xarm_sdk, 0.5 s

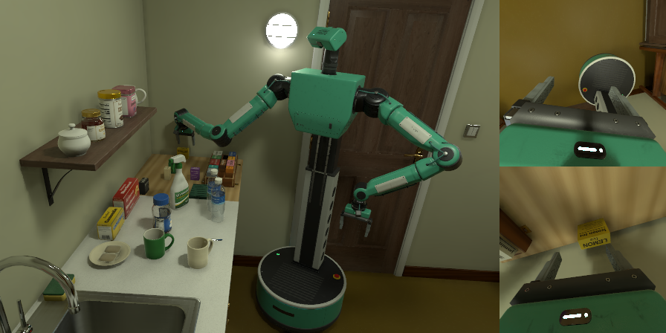R 112 -843 1017, -30 -9 -95, 32 -95 -1, 89. L 289 299 882, 0 0 -100, 0 -100 0, 110. Base. Camera 1778 488 1804, -81 -42 -41, -48 87 6
right.set_servo_cartesian([112.4, -843.3, 1016.7, -179.2, 18.4, 19.1])
right.set_gripper_position(685)
left.set_servo_cartesian([289.4, 298.8, 882.2, -179.9, 0.1, 0.0])
left.set_gripper_position(850)
base.move(0.0, 0.0, 0.0)

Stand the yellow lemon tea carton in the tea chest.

right.set_servo_cartesian([109.0, -873.9, 1000.5, -179.7, 19.7, 25.5])
left.set_servo_cartesian([289.4, 298.5, 882.3, -179.9, 0.1, 0.0])
base.move(0.0, 0.1, 0.0)
